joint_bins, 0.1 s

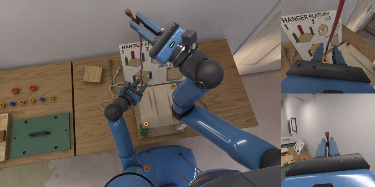R joints -36 55 130 8 -85 163, 502 130 1559, 71 69 17, 63 -72 29, 14. L joints 8 0 134 45 -85 145, 511 118 1116, 65 -62 -44, -69 -72 0, 32. Torso joints 717. Base. Camera 175 172 1940, 33 -5 -94, -16 -99 -1

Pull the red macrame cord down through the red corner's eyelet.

128 128 128 128 128 128 30 128 129 129 128 127 129 0 128 128 128 128
